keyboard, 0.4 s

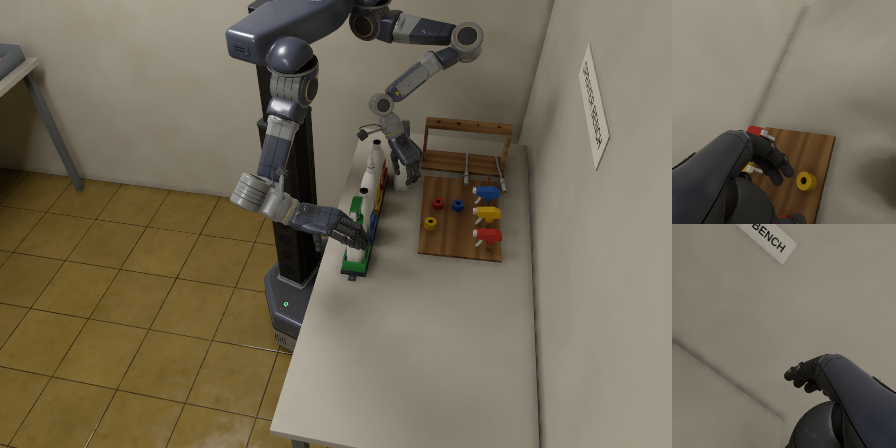R -11 920 860, 41 91 -7, 89 -42 -16, 96, tips 15 -12 123, 21 106 124, 4 106 125, -13 107 122, -28 104 102. L 182 1124 1331, 6 99 10, -63 -4 77, 37, tips 15 -21 125, 24 -73 125, 6 -72 125, -10 -40 65, -22 -40 58. Base. Camera 1331, -2 71 71, 100 3 0

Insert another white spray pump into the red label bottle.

L> d89 f13 w35 i4 q16 l3 x1 ring 0 0 1 little 1 0 1
